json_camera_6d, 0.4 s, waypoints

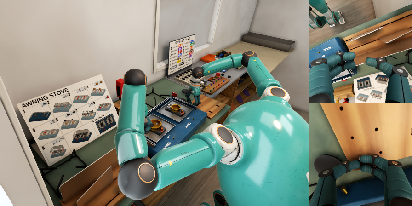R 246 12 1330, -5 83 55, 55 49 -68, 0, tips 0 -10 130, 12 8 131, -12 7 130. L -72 122 767, -5 83 55, -90 20 -38, 20, tips 0 19 129, 12 -18 131, -12 -18 131. Base. Camera 752, 5 -83 -55
{"right": {"position": [0.246, 0.012, 1.330], "rotation": [0.836, -0.268, 0.478, 0.546, 0.488, -0.681], "gripper": 0.000, "thumb": [0.000, -0.010, 0.130], "index": [0.012, 0.008, 0.131], "middle": [-0.012, 0.007, 0.130]}, "left": {"position": [-0.072, 0.122, 0.767], "rotation": [0.431, 0.517, -0.740, -0.901, 0.203, -0.383], "gripper": 0.020, "thumb": [0.000, 0.019, 0.129], "index": [0.012, -0.018, 0.131], "middle": [-0.012, -0.018, 0.131]}, "base": [0.000, 0.000, 0.000]}

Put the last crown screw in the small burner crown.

{"right": {"position": [0.198, -0.074, 1.205], "rotation": [0.975, -0.023, 0.221, 0.193, 0.578, -0.793], "gripper": 0.000, "thumb": [0.000, -0.008, 0.129], "index": [0.012, 0.006, 0.130], "middle": [-0.012, 0.007, 0.130]}, "left": {"position": [-0.072, 0.122, 0.767], "rotation": [0.431, 0.517, -0.740, -0.901, 0.203, -0.383], "gripper": 0.021, "thumb": [0.000, 0.019, 0.129], "index": [0.012, -0.019, 0.131], "middle": [-0.012, -0.019, 0.131]}, "base": [0.000, 0.000, 0.000]}
